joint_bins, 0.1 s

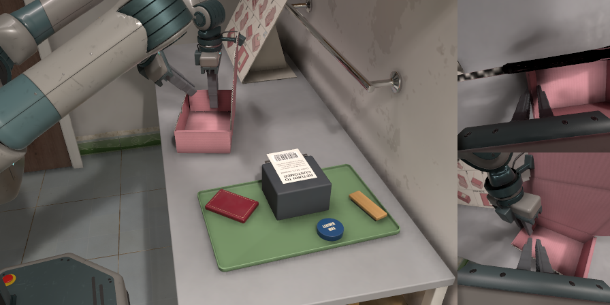R joints 118 1 -107 114 -113 69 -55, 569 149 857, 62 21 -75, 4 -97 -24, 10. L joints 111 33 -116 93 107 -76 33, 648 201 775, 0 0 -100, -36 -93 0, 16. Torso joints 472. Base. Camera 364 -959 1412, 22 79 -57, 96 -29 -4

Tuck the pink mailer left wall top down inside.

123 123 123 122 116 127 128 13 128 128 128 128 128 128 128 19 128 128 128 128
